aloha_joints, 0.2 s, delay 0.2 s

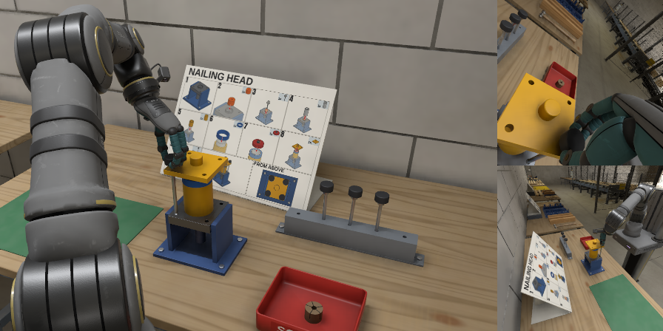R joints -39 40 -14 69 -14 102 141, 457 149 222, 0 0 -100, -42 -91 0, 20, tips 13 23 104, 20 57 105, 5 55 105. Torso joints 568. Base. Camera -177 -264 605, 82 33 -47, 38 -92 0
[-0.680, 0.693, -0.247, 1.198, -0.245, 1.772, 2.463, 0.25, 0.013, 0.023, 0.104, 0.020, 0.057, 0.105, 0.005, 0.055, 0.105, 0.568, 0.000, 0.000, 0.000]

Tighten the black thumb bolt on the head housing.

[-0.732, 0.546, -0.213, 1.422, -0.432, 1.548, 2.205, 0.28, 0.013, 0.022, 0.104, 0.020, 0.059, 0.105, 0.005, 0.057, 0.105, 0.568, 0.000, 0.000, 0.000]
